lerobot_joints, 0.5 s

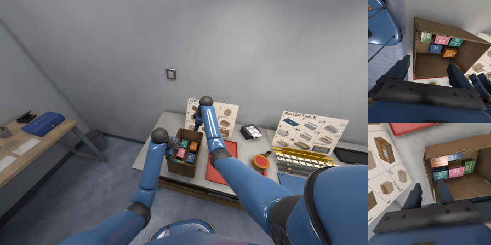R joints 2 40 74 10 -110 -62, 664 -197 241, 7 16 -98, -90 44 0, 42. L joints -26 18 112 13 -113 -83, 486 -30 245, 15 -30 -94, 89 -38 26, 94. Torso joints 774. Base. Camera 109 -13 881, 69 -12 -72, -17 -99 0
{"right_j1.pos": 1.7, "right_j2.pos": 40.3, "right_j3.pos": 73.8, "right_j4.pos": 9.7, "right_j5.pos": -109.8, "right_j6.pos": -61.7, "right_grip.pos": 45, "left_j1.pos": -25.8, "left_j2.pos": 17.6, "left_j3.pos": 111.5, "left_j4.pos": 12.8, "left_j5.pos": -113.2, "left_j6.pos": -82.5, "left_grip.pos": 100, "t1.pos": 774.1, "forward.pos": 0.0, "left.pos": 0.0, "turn_left.pos": 0.0}

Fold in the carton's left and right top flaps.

{"right_j1.pos": 1.8, "right_j2.pos": 38.4, "right_j3.pos": 71.2, "right_j4.pos": 9.5, "right_j5.pos": -105.4, "right_j6.pos": -62.7, "right_grip.pos": 45, "left_j1.pos": -26.0, "left_j2.pos": 19.6, "left_j3.pos": 103.4, "left_j4.pos": 12.1, "left_j5.pos": -113.5, "left_j6.pos": -84.0, "left_grip.pos": 100, "t1.pos": 774.1, "forward.pos": -0.1, "left.pos": 0.0, "turn_left.pos": 0.0}
